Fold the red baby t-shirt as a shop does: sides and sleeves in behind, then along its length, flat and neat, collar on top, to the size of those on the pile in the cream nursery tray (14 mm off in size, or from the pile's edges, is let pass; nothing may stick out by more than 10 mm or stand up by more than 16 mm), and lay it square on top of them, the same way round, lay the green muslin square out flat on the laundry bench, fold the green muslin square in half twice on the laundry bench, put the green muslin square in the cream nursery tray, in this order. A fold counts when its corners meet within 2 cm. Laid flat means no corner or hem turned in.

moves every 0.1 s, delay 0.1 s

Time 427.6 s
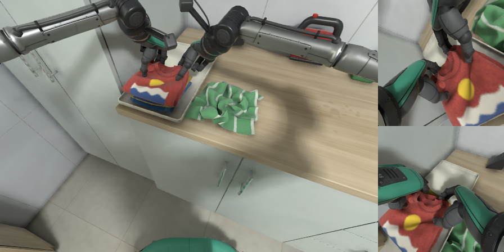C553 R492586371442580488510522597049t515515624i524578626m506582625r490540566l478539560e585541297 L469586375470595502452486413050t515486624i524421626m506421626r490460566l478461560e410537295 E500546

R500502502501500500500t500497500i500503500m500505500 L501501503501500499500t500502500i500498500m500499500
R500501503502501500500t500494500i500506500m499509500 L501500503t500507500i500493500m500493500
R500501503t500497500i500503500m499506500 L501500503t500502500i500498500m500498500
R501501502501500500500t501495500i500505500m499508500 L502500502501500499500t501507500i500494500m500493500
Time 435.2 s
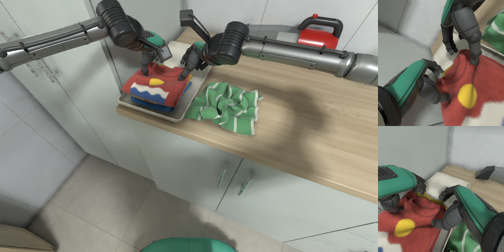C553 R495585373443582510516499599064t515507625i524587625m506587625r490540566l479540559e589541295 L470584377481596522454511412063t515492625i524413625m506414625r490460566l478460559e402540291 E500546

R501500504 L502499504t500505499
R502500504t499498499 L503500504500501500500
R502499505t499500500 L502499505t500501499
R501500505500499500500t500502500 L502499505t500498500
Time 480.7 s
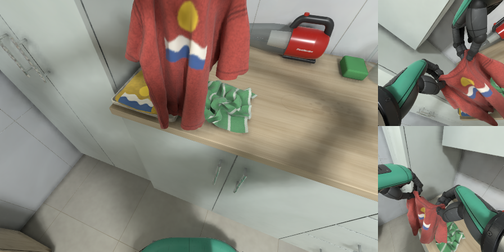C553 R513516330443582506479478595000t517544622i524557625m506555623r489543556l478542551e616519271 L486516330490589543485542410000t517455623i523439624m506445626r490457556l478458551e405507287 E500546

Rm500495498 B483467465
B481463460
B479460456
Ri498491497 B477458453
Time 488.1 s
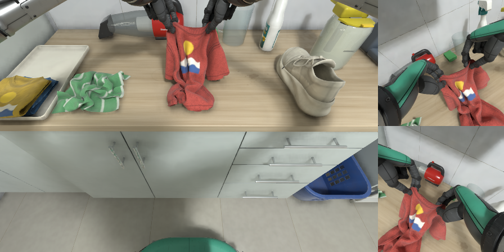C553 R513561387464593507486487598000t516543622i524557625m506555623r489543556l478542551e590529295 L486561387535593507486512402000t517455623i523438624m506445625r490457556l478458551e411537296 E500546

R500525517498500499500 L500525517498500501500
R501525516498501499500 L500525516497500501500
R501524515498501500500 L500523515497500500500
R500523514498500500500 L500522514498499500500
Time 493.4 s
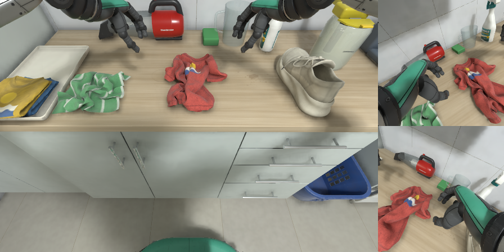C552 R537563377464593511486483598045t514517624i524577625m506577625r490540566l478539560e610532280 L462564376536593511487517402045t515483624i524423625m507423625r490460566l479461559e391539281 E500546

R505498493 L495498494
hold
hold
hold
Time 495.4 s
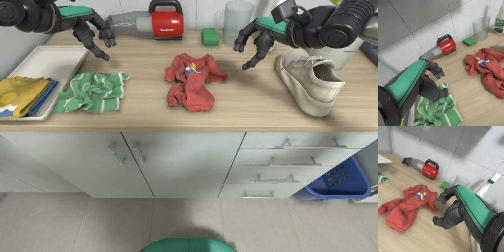C553 R534566360462590520484472595045t515517624i524577625m506577625r490540566l478539560e618534268 L444562362527594520498521402032t515475624i524429625m506428625r490460565l478461559e379537264 E500546

R491508482504499501500t500505500i500498500m500497500l500500499 L475500482501495504500t500501501
R491509482504499501500t500499500m500500501l500500501 L474499482501494504500t500497500i500502500m500502500
R492509482504499500500t500499500 L472499481501494504500t500491498i500505499m500505499r500499498l501500499
R491510483503499500500m500501500 L471500480501494504500t500497500i500504500m500504500r500499500l501500500
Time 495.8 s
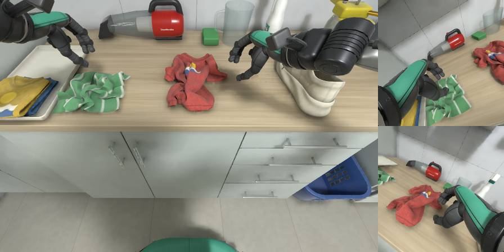C553 R530570352461588526484466592040t515520624i524575625m506575626r490540566l479539560e620535264 L433562354519595524506523403029t515474624i524430625m506430625r490460566l478461559e374534253 E500546

R490510484503499501500 L470500480501494504500t500498500i500501500m500501500r500500501
R490511485503499501500 L469500480502494504500t500495499i500502500m500502499r500500499l500500499
R490511485503499501500l500500499 L467501479502495504500t500500501i500503500m500503500r500500501l500500501
R490512486503499501500 L465503477502497505500t500499500i500501500m500501500r500501500l500500501
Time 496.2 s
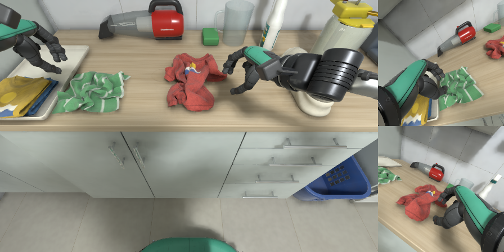C553 R526575346460587530483461590042t515518624i524575625m506576625r490540566l479539560e621538262 L419562345511595528513526404020t515468623i524433625m506434624r490460565l479461559e371531238 E500546

R491512488503499500500 L462506475502498505500t500494498i499503499m500504499r500500499l500500499e502488456
R491511489502499500500 L459510474502498505500t500498500i500503500m500503500r500500501l500501500e505490454
R492511490502499501500 L458513473502499505500t500499501m500503501r500500501e508491454
R492510491502499501500 L458515474502499505500t500501502m500502502r500500501l500500501e511488460
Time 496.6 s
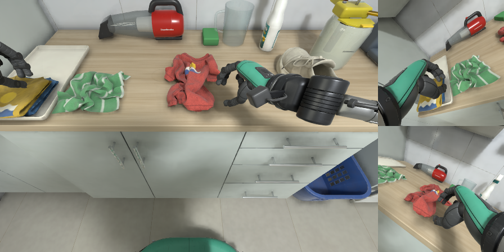C553 R522579341458585533482457589042t515518624i524575625m506576625r490540566l478539559e621541261 L401566334503595531514531406013t515465623i523437625m506438624r490460566l479461559e372526219 E500546

R493509492502499500500 L460516476502498504500t500499501i500503501m500504501e512488467
R495508493 L464518479502498504500t500496500i500504500m500505500e511492474
R497504496501500500500 L469518485503499505500i500505500e508497481
L474518489503499505500t500496499i500502499m500502499e505501488
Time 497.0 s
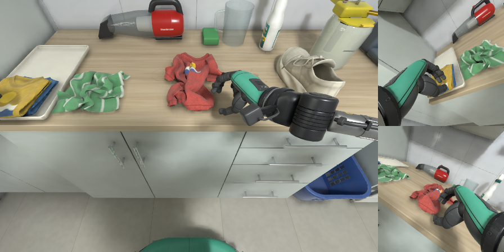C553 R520583338458584534481455587042t515518624i524575625m506576625r490540566l478539559e621544261 L384573324495594535514535407008t515464625i524440625m506442626r490460566l478461560e377521204 E500546

L479517494502499503500t501491497i499504499m500504498r500500498l501500498e502504494
L484516497501499502500t499500500i500501500m500501500r499500500l501500500
L487517499501499502500t500502501m500500501r500500501
L488516499502499502500m500498501r500500501l500500501
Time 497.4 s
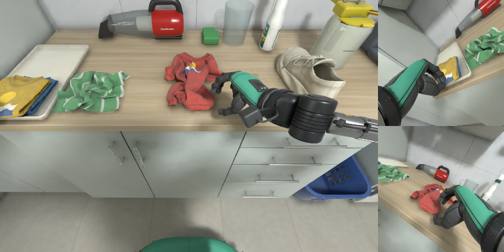C553 R519583337458584535481455587042t515518624i524575625m506576625r490540566l478539559e621544261 L375580322490592537513538409000t515460623i523444625m506445625r490460565l479461559e378522200 E500546

L490516499501499502500
L492516500501499502500t500501500
L493516501
L494515501501500501500
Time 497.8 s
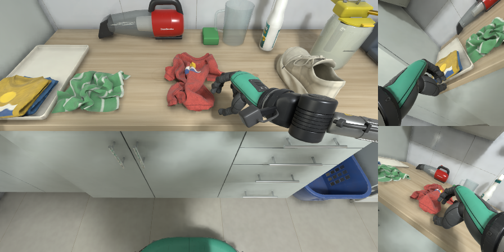C553 R519583337458584535481455587042t515518624i524575625m506576625r490540566l478539559e621544261 L371588322487591539513541410005t515463625i524443625m506443625r490460566l479461559e378527201 E500546

L495514500502499502500
L496511500
L498506500
L500502500
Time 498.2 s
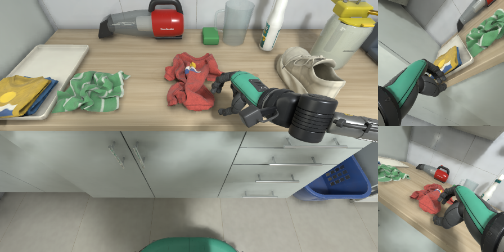C553 R519583337458584535481455587042t515518624i524575625m506576625r490540566l478539559e621544261 L369593322485590541513542410005t515463624i524443625m506443625r490460566l479461559e377533201 E500546

hold
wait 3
R500501501
hold
hold
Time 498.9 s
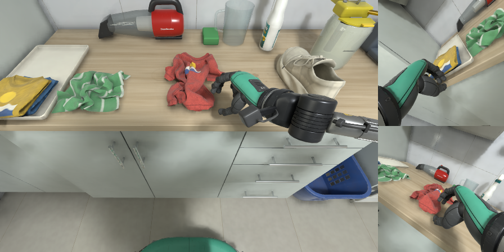C553 R519583338458584535481455587042t515518624i524575625m506576625r490540566l478539559e621544261 L369593322485590541513542410005t515463624i524443625m506443625r490460566l479461559e377533201 E500546

hold
L500500502
L500500505
L500499507
L500499507
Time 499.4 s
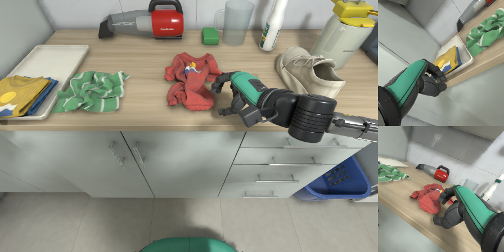C553 R519583338458584535481455587042t515518624i524575625m506576625r490540566l478539559e620544261 L369594324486590541513542410005t515463624i524443625m506443625r490460566l479461559e377533202 E500546

L500500507
L501500507
L501500507
L501500507
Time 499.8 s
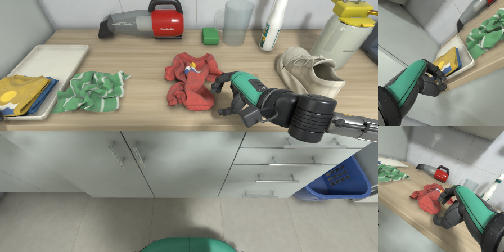C553 R519583338458584535481455587042t515518624i524575625m506576625r490540566l478539559e620544261 L369593327486590540513542410005t515463624i524443625m506443625r490460566l479461559e376534205 E500546

L501499507
L501499506
L501499505
L502500505
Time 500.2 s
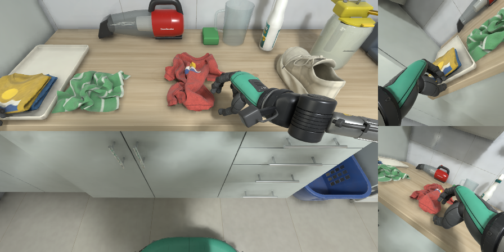C553 R519583338458584535481455587042t515518624i524575625m506576625r490540566l478539559e620544261 L369593330486590540513542410005t515463624i524443625m506443625r490460566l479461559e375534208 E500546

L502500504
L501500503
L500500503
hold
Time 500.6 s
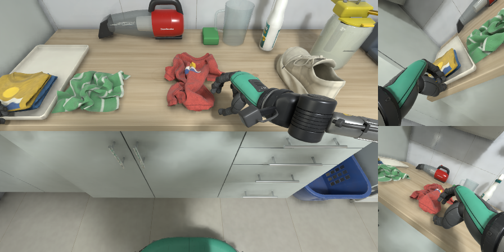C553 R519583338458584535481455587042t515518624i524575625m506576625r490540566l478539559e620544261 L370593331485590541513542410005t515463624i524443625m506443625r490460566l479461559e374534209 E500546

hold
hold
L501493496498500500500t500501500i500499500m500499500
L501486492497500500500t500503500i500497500m500497500
L501484492496501499500
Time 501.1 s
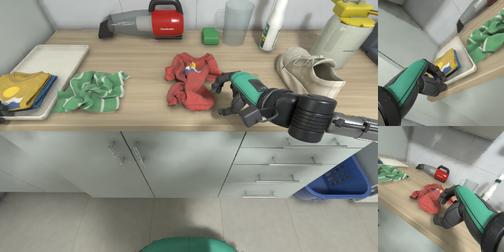C553 R519583338458584535481455587042t515518624i524575625m506576625r490540566l478539559e621544261 L370592331485591540513541410005t515463624i524443625m506443625r490460566l479461559e374533209 E500546

L500485494495501499500
L499488497494501499500m500499500
L499489500493501500500t500503500i500497500m500497500
L499490505490501500500
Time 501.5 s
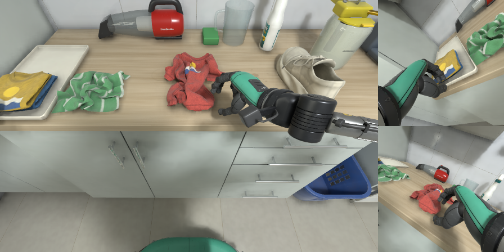C553 R519583338458584535481455587042t515518624i524575625m506576625r490540566l478539559e620544261 L370586328487593533513535407011t515466624i524440625m506440625r490460566l479461559e375527208 E500546

L499490510487501500500
L498491516486501500500t500507500i500493500m500493500
L498492522486502501500t500503500i500497500m500497500
L498492526488502502500t500507500i500493500m500493500
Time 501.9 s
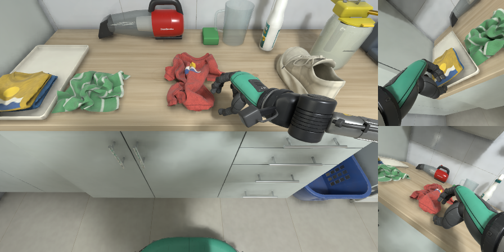C553 R519583338458584535481455587042t515518624i524575625m506576625r490540566l478539559e620544261 L369582332487598516511518402018t515470624i524437625m506437625r490460566l479461559e373525217 E500546

L497492528490501503500t500502500i500498500m500498500
L496493530493501504500t500507500i500493500m500493500
L497494530496501504500t500502500i500499500m500499500
L497496528498501504500t500507500i500494500m500494500
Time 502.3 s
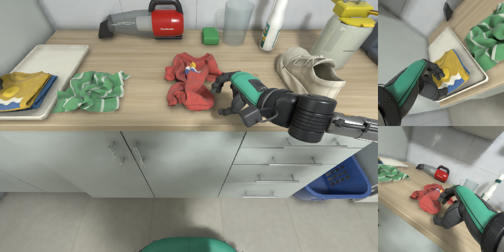C553 R519583338458584535481455587042t515518624i524575625m506576625r490540566l478539559e620544261 L368579343485599501508502400030t515475624i524431625m506431625r490460566l479461559e371530234 E500546

L497498527499502505500t500502500i500498500m500498500
L498500526498502505500t500507500i500493500m500493500e506505529
L498501526498502504500t500502500i500498500m500498500e507502529
L498502528497502504500t500507500i500494500m500494500e510504532
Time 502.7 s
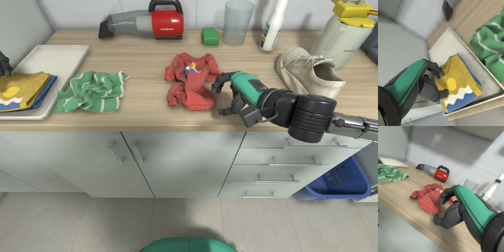C553 R519584338458584535481455587042t515518624i524575625m506576625r490540566l478539559e620545261 L367579355479598497506499400040t515480624i524426625m506425625r490460566l479461559e373534248 E500546

L498505529495502504500t500502500i500499500m500499500
L498506529494502504500t500507500i500493500m500494500
L498507528494502504500t500502500i500498500m500498500
L499507525494502503500t500507500i500493500m500493500
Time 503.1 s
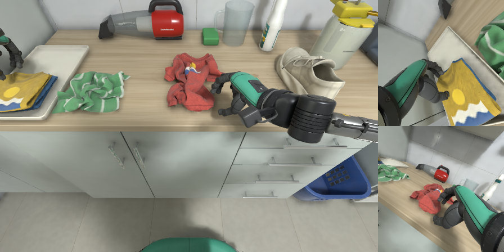C553 R519584338458584535481455587042t515518624i524575625m506576625r490540566l478539559e620545261 L366581367474596491503491400050t515486625i524421625m506421625r490460566l479461559e379536264 E500546

L499507522493502503500t501502500i500499500m500498500
L499507517494501503500t501507500i500494500m500493500
L500507511495501502500t500502500i500498500m500498500
L499506505496501501500t500507500i500493500m500493500
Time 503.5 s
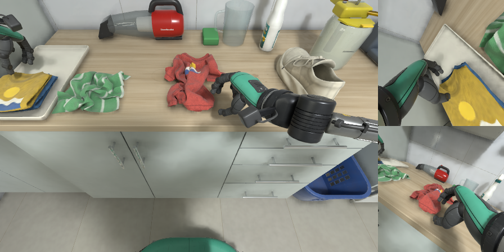C553 R519584338458584535481455587042t515518624i524575625m506576625r490540566l478539559e620545261 L365584377470594482501481402060t515491625i524416625m506415625r490460566l479461559e389537279 E500546

L500506502496500501500t500502500i500498500m500498500
L500506501497500500500t500507500i500493500m500493500
L500506501497500500500t500503500i500497500m500498500
L500506501497500500500t500508500i500492500m500493500
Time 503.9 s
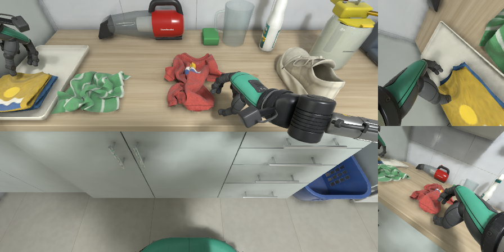C553 R519584338458584535481455587042t515518624i524575625m506576625r490540566l478539559e620545261 L365587378469592476500475403071t515496625i524410625m506410625r490460566l479461559e394537284 E500546

L500505501497500501500t500503500i500497500m500497500
L500505500497500500500t500507500i500493500m500492500
L500505500498500500500t500509498i500491499m500490500
hold
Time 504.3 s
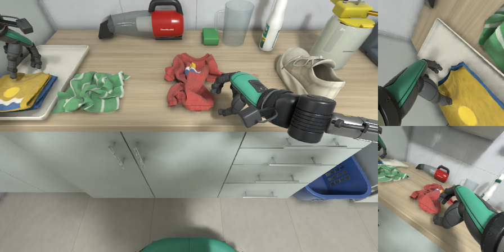C553 R519584338458584535481455587042t515518624i524575625m506576625r490540566l478539559e620545261 L365589378469591472500470405085t515503625i524403625m506404626r490460566l479461559e399537288 E500546

L500501500
Li500499500
Lt500501500m500499500
hold
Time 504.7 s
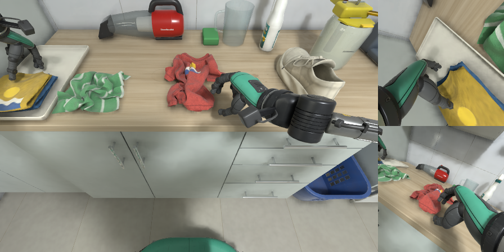C553 R519584338458584535481455587042t515518624i524575625m506576625r490540566l478539559e620545261 L365590378469591471500470405096t515511623i524395624m506395626r490460566l479461559e399537289 E500546

hold
L500501500t500499501m500501500
L500502499499500500500t500498501i500502501m500502500
L500503499
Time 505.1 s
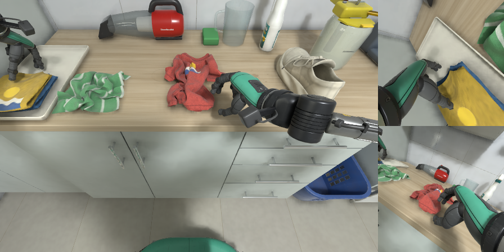C553 R519584338458584535481455587042t515518624i524575625m506576625r490540566l478539559e620545261 L365591378469591471500470405096t515512623i524395625m506395626r490460566l479461559e399537289 E500546

L500503499m500502500
L500503499t500497501i500502501m500501500
L500503498t500491502i500504501m500504500r500500498l500500499
L500502499t500499500i500501500m500501500r500500499l501500500
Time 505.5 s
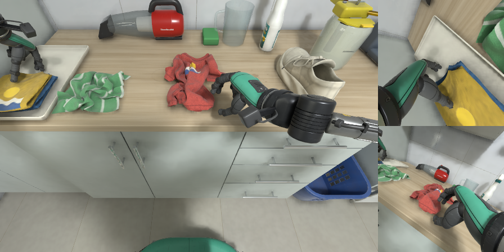C553 R519584338458584535481455587042t515518624i524575625m506576625r490540566l478539559e620545261 L365592378469590470500469405096t515509624i524398625m506397626r490460566l479461559e400538289 E500546

Lr500500501
Lt500504499r500500501l500500501
Lm500499500
Lt500501500
hold
